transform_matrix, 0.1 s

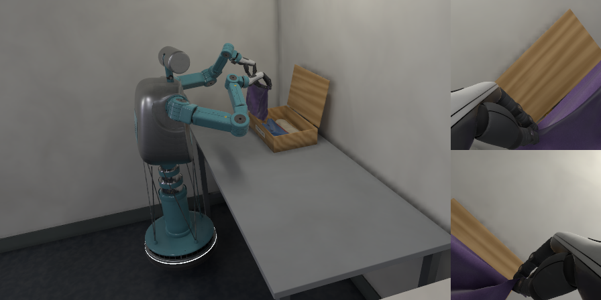R 598 -129 360, 71 1 -71, 71 1 71, 0, tips 14 42 124, 21 50 125, 2 46 125. L 597 122 353, 17 -1 -98, -98 3 -17, 0, tips 15 -40 125, 21 -51 126, 2 -49 125. Base. Camera -143 -1950 963, 22 87 -44, 95 -29 -8
right matrix: -0.010 0.706 0.709 0.598 1.000 0.007 0.007 -0.129 0.000 0.709 -0.706 0.360; gripper: 0.000; thumb: 0.014 0.042 0.124; index: 0.021 0.050 0.125; middle: 0.002 0.046 0.125
left matrix: -0.029 -0.984 0.173 0.597 -1.000 0.029 -0.008 0.122 0.003 -0.173 -0.985 0.353; gripper: 0.000; thumb: 0.015 -0.040 0.125; index: 0.021 -0.051 0.126; middle: 0.002 -0.049 0.125
base: 0.000 0.000 0.000

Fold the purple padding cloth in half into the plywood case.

right matrix: -0.010 0.706 0.709 0.596 1.000 0.007 0.007 -0.128 0.000 0.709 -0.706 0.362; thumb: 0.019 0.070 0.110; index: 0.020 0.033 0.117; middle: 0.005 0.037 0.120
left matrix: -0.029 -0.984 0.175 0.595 -1.000 0.028 -0.008 0.123 0.003 -0.176 -0.984 0.355; thumb: 0.019 -0.073 0.111; index: 0.019 -0.030 0.116; middle: 0.005 -0.039 0.120
base: 0.016 -0.005 0.002
